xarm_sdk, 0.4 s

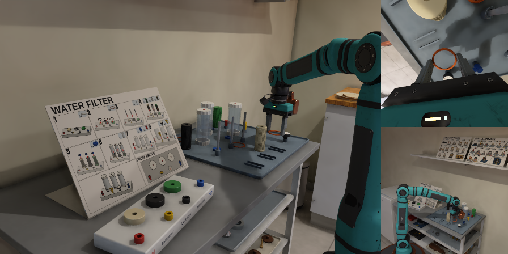R 462 -398 70, -1 0 -100, 98 -17 -1, 57. Camera 10 891 461, 54 -79 -28, -82 -57 4
arm.set_servo_cartesian([462.1, -398.0, 70.3, -179.7, 0.0, 80.0])
arm.set_gripper_position(442)

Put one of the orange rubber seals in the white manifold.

arm.set_servo_cartesian([464.8, -343.1, 139.0, -179.8, 0.1, 80.5])
arm.set_gripper_position(394)
